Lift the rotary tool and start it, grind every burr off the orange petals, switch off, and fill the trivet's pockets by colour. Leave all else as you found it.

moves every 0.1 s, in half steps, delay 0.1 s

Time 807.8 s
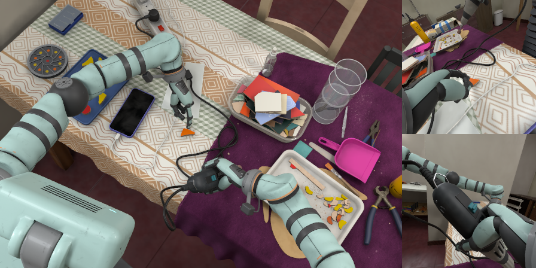C564 R523752337431572489459474587017t509512606i516545602m504538595e579698258 L506782398470592474414487550000t527434580i524408602m504466554e443729378

hold
hold
hold
L496494495
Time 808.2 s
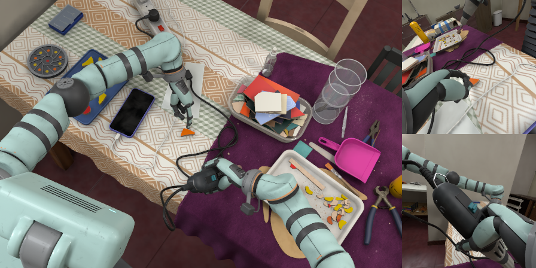C564 R523752337431572489459474587017t509512606i516545602m504538595e579698258 L506782398470592474414486550000t527434580i524408602m504466554e444729378

hold
hold
hold
hold
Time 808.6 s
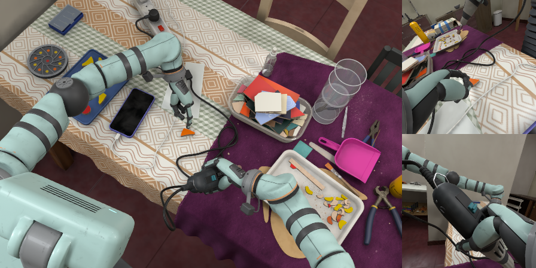C564 R523752337431572489459474587017t509512606i516545602m504538595e579698258 L506782398470592474414486550000t527434580i524408602m504466554e443729378

hold
hold
hold
hold
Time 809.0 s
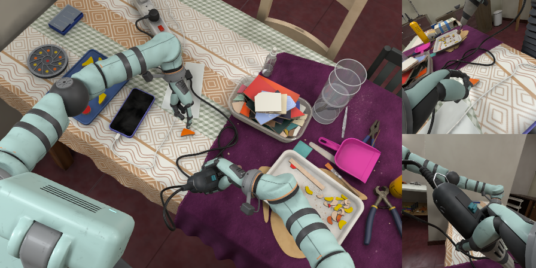C564 R523752337431572489459474587017t509512606i516545602m504538595e579698258 L506782398470592474414486550000t527434580i524408602m504466554e443729378

hold
hold
hold
hold
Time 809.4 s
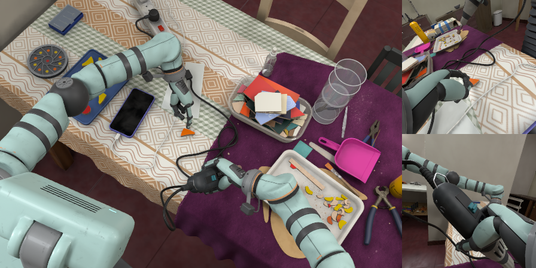C564 R523752337431572489459474587017t509512606i516545602m504538595e579698258 L506782398470592474414486550000t527434580i524408602m504466554e443729378

hold
R494496502500502500500 L498504494
R488498510501504502500 L498512494501500502500
R481502521501506502500 L498516494
